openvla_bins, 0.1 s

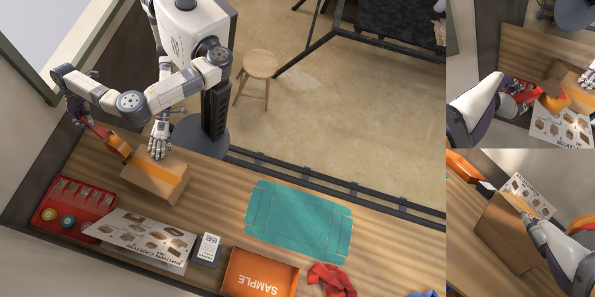R -288 -10 1388, -10 68 72, -7 72 -69, 29, tips 55 104 75, 27 143 98, 4 153 103, -18 144 98, -40 123 85. L -541 -98 1160, 38 90 21, 49 0 -87, 17, tips 16 -31 124, 23 -65 126, 4 -62 126, -12 -50 120, -27 -56 109. Base. Camera 2241, 6 -38 -92

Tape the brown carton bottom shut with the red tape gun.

128 128 128 128 128 128 37 128 128 128 128 128 128 128 128 128 128 128 128 128 128 128 126 125 122 132 122 131 5 128 128 128 128 128 128 128 128 128 128 128 128 128 128 128 128 128 128
